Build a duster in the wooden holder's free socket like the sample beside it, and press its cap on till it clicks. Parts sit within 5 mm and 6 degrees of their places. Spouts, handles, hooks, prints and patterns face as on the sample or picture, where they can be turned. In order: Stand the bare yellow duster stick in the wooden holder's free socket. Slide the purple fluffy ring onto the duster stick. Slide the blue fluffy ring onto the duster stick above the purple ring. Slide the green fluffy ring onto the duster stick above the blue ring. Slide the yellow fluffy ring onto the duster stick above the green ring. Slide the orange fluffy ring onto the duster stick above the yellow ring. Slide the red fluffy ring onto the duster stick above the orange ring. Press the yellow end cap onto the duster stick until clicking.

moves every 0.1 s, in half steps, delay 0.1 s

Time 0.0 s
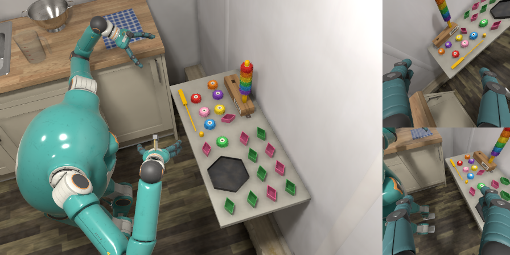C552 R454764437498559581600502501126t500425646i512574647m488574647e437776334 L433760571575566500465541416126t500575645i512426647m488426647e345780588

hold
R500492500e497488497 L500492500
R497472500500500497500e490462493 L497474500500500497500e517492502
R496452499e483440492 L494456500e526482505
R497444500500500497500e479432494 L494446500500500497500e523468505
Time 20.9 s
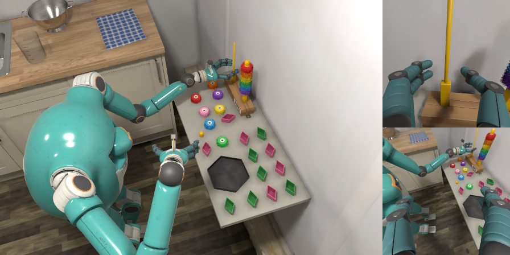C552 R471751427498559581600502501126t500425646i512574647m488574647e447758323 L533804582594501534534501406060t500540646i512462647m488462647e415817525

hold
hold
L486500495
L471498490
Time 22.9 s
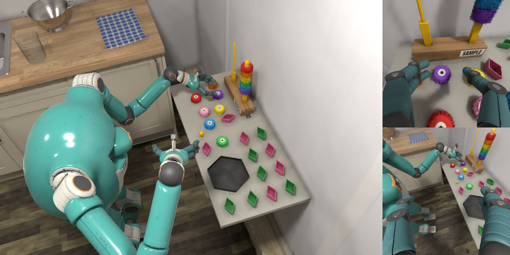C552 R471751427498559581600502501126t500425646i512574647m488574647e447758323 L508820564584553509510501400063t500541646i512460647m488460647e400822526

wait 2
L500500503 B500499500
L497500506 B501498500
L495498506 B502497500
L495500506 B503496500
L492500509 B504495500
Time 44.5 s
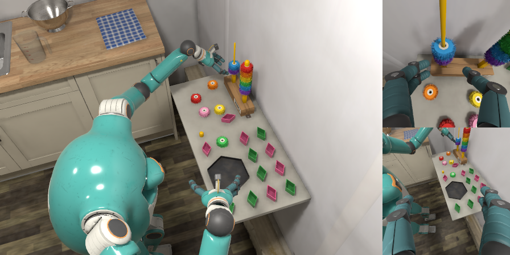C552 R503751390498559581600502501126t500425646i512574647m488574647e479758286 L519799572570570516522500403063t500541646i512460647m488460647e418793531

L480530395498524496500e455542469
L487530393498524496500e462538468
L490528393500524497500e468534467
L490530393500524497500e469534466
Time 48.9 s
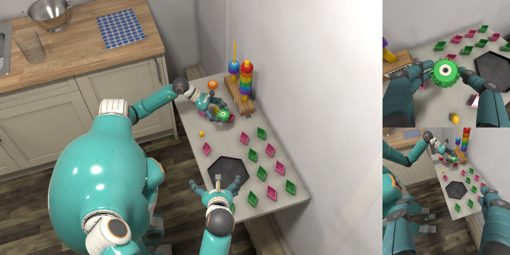C552 R503751390498559581600502501126t500425646i512574647m488574647e479758286 L518802512576562481476500403045t500530645i512468646m488467646e411808518

L512428582501480499500e531462540
L512428582500480500500e531460540
L512426582500480500500e534456540
L510428583501480501500e533452538
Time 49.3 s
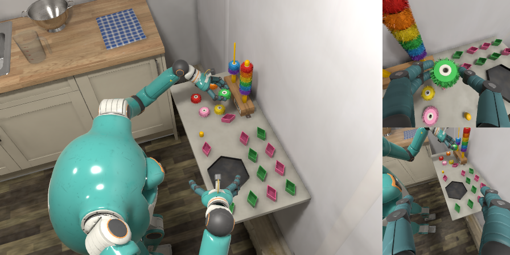C552 R503751390498559581600502501126t500425646i512574647m488574647e479758286 L520787530578562493491500400045t500530645i512468646m488467646e419799527

L512428582503480500500e533450536
L512426582501478499500e531448534
L512428582500478500500e532444533
L513428583500480500500e531440531
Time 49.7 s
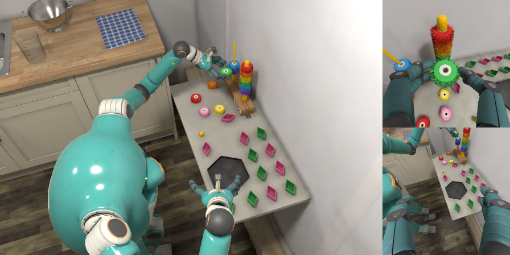C552 R503751390498559581600502501126t500425646i512574647m488574647e479758286 L523771548578562505506501400045t500530645i512468646m488467646e426788534

L513428583501480499500e529438527
L516432586501480499500e532436524
L525442588500480500500e535436518
L535460589500482500500e536440514
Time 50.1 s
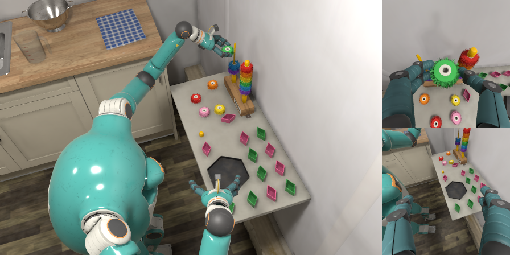C552 R503751390498559581600502501126t500425646i512574647m488574647e479758286 L527757566577562516520500402045t500530645i512468646m488467646e433774539

L540480581503486500500e534454507
L538502565503490500500e533472500
L527512541501492499500
L515518522
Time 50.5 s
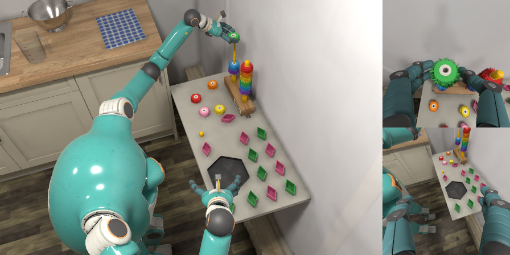C552 R503751390498559581600502501126t500425646i512574647m488574647e479758286 L534755581575562523528501404045t500530645i512468646m488467646e439766540

L506520508
L503512503
L501506499
hold
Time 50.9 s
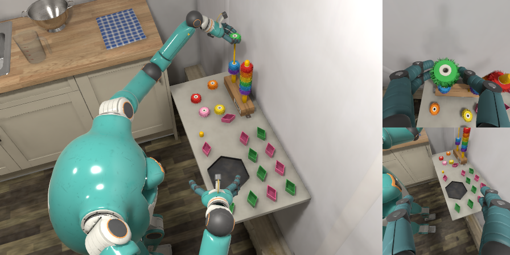C552 R503751390498559581600502501126t500425646i512574647m488574647e479758286 L535758582575562524529501404045t500530645i512468646m488467646e439767540

L500500500
hold
L500500500
L501506501497500503500
L501512501494500503500
L501520501
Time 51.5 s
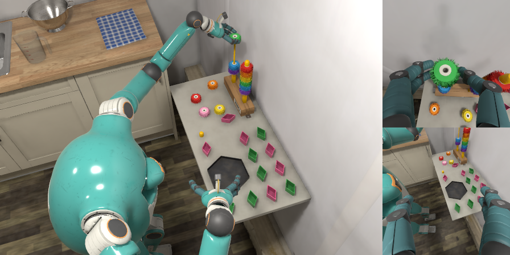C552 R503751390498559581600502501126t500425646i512574647m488574647e479758286 L535759582575563523529501404045t500530645i512468646m488467646e440767539

L500530503497500503500
L500544503
L500560500
L500580500e485552486
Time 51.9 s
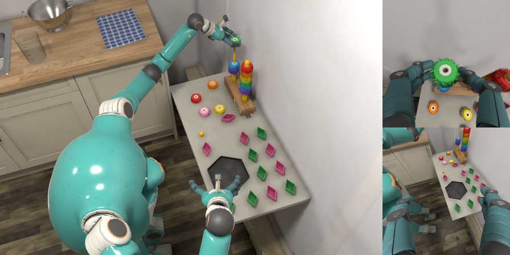C552 R503751390498559581600502501126t500425646i512574647m488574647e479758286 L535767582574564522529499404045t500530645i512468646m488467646e438772539

L500586500e487556482
L500586500e485550481
L500574500t500484496i500514497m500513498
L500560500t500495499i500505499m500504499
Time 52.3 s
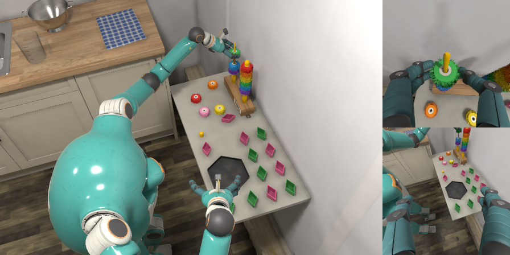C552 R503751390498559581600502501126t500425646i512574647m488574647e479758286 L535784582574564522529499404045t500530645i512468646m488467646e435782535

L499542499t500501500i500499500m500499500
L500524500t500502500i500498500m500498500
L501514499t500503500i500497500m500497500
Lt500503500i500496500m500496500
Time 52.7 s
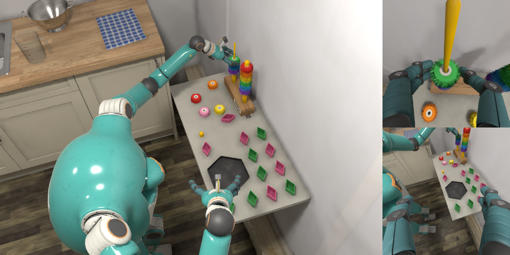C552 R503751390498559581600502501126t500425646i512574647m488574647e479758286 L535792582574564522529499404050t500533645i512466646m488465646e434785534

Lt500509500i500493500m500493500
Lt500507500i500495500m500495500
Lm500498500
L497498500
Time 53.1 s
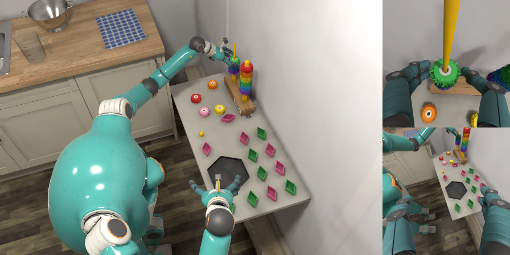C552 R503751390498559581600502501126t500425646i512574647m488574647e479758286 L535793582574564522529499404063t500540645i512461646m488459646e434785534

L487498496
L471498493
L446496485e453520498
L425496475e435528494
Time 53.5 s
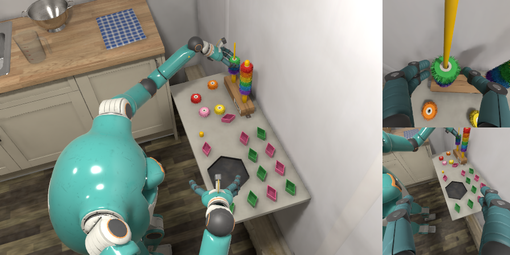C552 R503751390498559581600502501126t500425646i512574647m488574647e479758286 L531792581574564522529499404063t500541645i512461646m488460646e428787534

L426516453500502500500e426542483
L439540433500504500500e428552472
L457556420501504499500e436558460
L470562418501504499500e446554453
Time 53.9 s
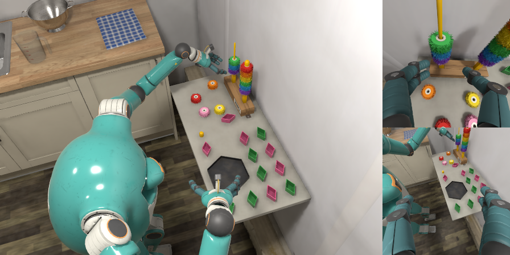C552 R503751390498559581600502501126t500425646i512574647m488574647e479758286 L516797570574564521527500404063t500541645i512461646m488460646e412797528

L475568415500506500500e451552447
L477568416500506500500
L480572422500504500500
L485568431501504499500
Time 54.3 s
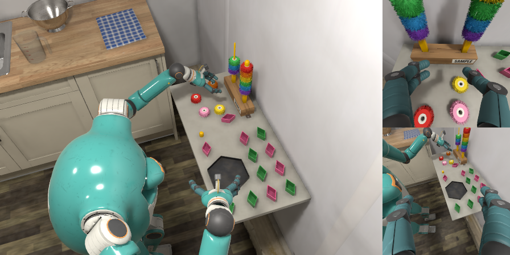C552 R503751390498559581600502501126t500425646i512574647m488574647e479758286 L511812552575563519524500403063t500541645i512461646m488460646e402808517

L492558449
L499548469500504500500e487524464
L504534484e496516478
L504524493
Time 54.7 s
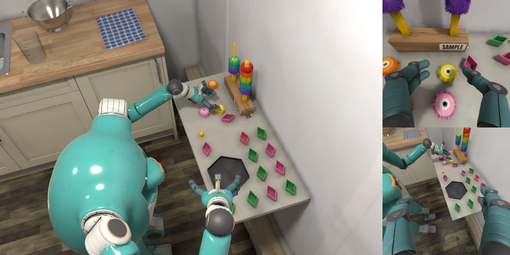C552 R503751390498559581600502501126t500425646i512574647m488574647e479758286 L509823542576562517522501402063t500541645i512461646m488460646e399813509

L504516498
L503510500
hold
L500500500500500497500
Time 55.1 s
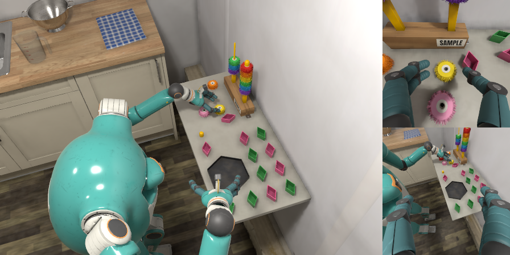C552 R503751390498559581600502501126t500425646i512574647m488574647e479758286 L510826541576562517521501402063t500541645i512461646m488460646e399813508

hold
L500500500500500500500
hold
hold
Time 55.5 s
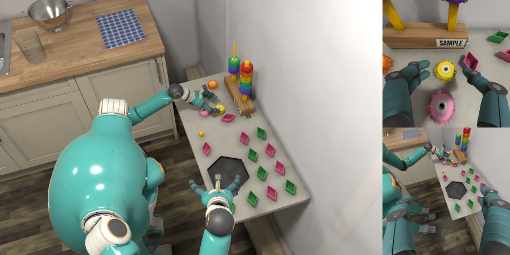C552 R503751390498559581600502501126t500425646i512574647m488574647e479758286 L510826541577562517521500402063t500541645i512461646m488460646e399813508

L509510502
L516524504
L519538504501502499500
L517544505t500496500i500504500m500504500
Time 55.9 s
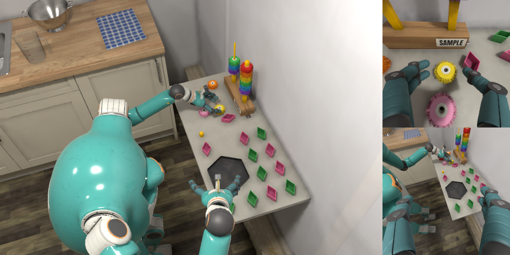C552 R503751390498559581600502501126t500425646i512574647m488574647e479758286 L512829542577562517521500402063t500541645i512461646m488460646e400814507

L510534504t500495500i500505500m500505500
L504520501
L500510500t500495500i500505500m500505500
Lt500495500i500505500m500505500
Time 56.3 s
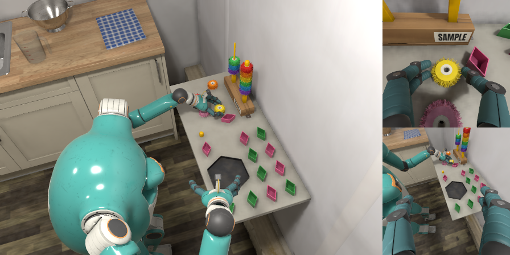C552 R503751390498559581600502501126t500425646i512574647m488574647e479758286 L514836542577561517520501402055t500536645i512465646m488464646e401815507

Li500505500
Lt500499500i500505500m500505500
Li500501500m500501500
L500500500t500491498i500506499m500506499
L500490500t500482496i500512498m500512498
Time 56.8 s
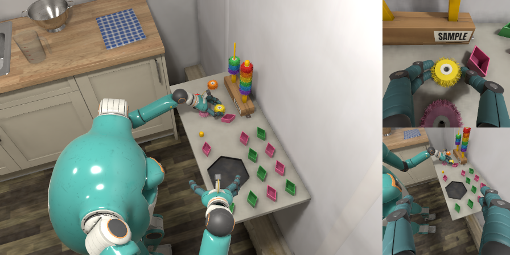C552 R503751390498559581600502501126t500425646i512574647m488574647e479758286 L514836542577561517520501402050t500534645i512468647m488466646e401815507

L500472500t500477494i500517496m500517497
L501444501e511492515
L502422504t500478493i500519495m500518496e515486525
L503406511500498500500e521478539
